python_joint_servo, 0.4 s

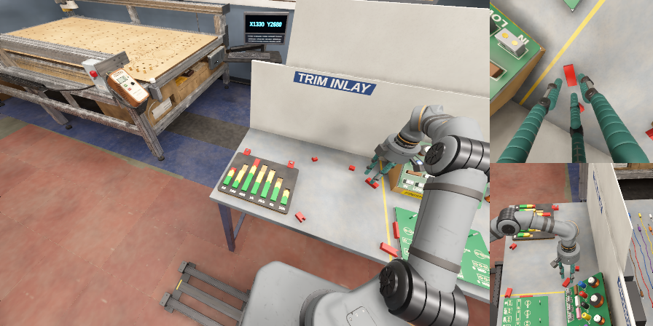R joints 48 -43 49 61 -24 83 -111, 634 -154 39, 0 0 -100, -99 12 0, 40. Torso joints 697. Base. Camera 12 196 672, 60 23 -77, 35 -94 0
arm.servo_j([0.838, -0.757, 0.855, 1.072, -0.413, 1.440, -1.945])
arm.gripper.move(0.040)
torso.move(0.697)
base.move(0.000, 0.000, 0.000)

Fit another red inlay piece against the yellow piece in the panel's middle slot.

arm.servo_j([0.855, -0.780, 0.878, 1.094, -0.391, 1.382, -1.917])
